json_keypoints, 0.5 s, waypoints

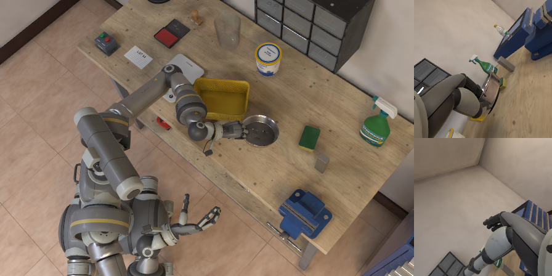R 534 -184 458, 47 87 16, 86 -49 14, 81, tips 13 -10 103, 18 89 104, 3 90 105, -11 90 102, -24 88 86. L 670 168 149, 42 20 -88, -90 1 -43, 0, tips 15 -34 103, 17 -44 105, 5 -42 103, -10 -40 102, -23 -41 92. Camera 669 -570 1685, -8 43 -90, 99 -3 -11
{"right": {"points": [477.2, -288.2, 439.3, 490.6, -159.3, 451.6, 577.1, -208.8, 465.2], "thumb": [12.5, -10.3, 103.3], "index": [17.8, 89.0, 104.3], "middle": [3.3, 89.6, 105.3], "ring": [-10.6, 89.9, 102.2], "little": [-23.7, 87.8, 85.8]}, "left": {"points": [618.9, 144.4, 254.7, 660.5, 168.5, 144.3, 678.6, 168.2, 152.8], "thumb": [14.9, -33.6, 103.4], "index": [17.2, -44.1, 105.4], "middle": [5.4, -41.8, 103.2], "ring": [-9.8, -39.9, 102.4], "little": [-22.7, -40.7, 91.8]}}

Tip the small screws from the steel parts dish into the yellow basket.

{"right": {"points": [476.6, -288.1, 439.5, 490.0, -159.3, 451.8, 576.5, -208.8, 465.4]}, "left": {"points": [594.4, 209.1, 284.2, 616.6, 223.0, 166.6, 635.1, 228.0, 172.4], "thumb": [12.9, -61.6, 87.4], "index": [16.0, -24.0, 95.3], "middle": [4.4, -34.8, 98.2], "ring": [-8.9, -34.1, 99.5], "little": [-22.5, -40.0, 91.4]}}
